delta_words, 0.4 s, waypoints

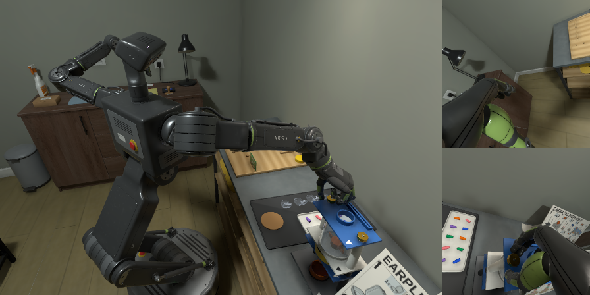R 309 541 544, -2 100 3, 96 3 -27, 32, tips 14 23 124, 24 70 125, 6 71 126, -10 40 66, -21 40 59. L -459 430 1394, 0 100 0, -67 0 -74, 96, tips 15 12 123, 21 -106 124, 4 -106 125, -13 -107 122, -28 -104 102. Base. Camera 815, -1 55 84, 100 3 0

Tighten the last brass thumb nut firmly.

R right 1 near 2 tipaway 1 ccw 36 tipright 2 open 1t500500500i500499501m500500500r500500500l500499501 L right 0 tipaway 0 B500500500
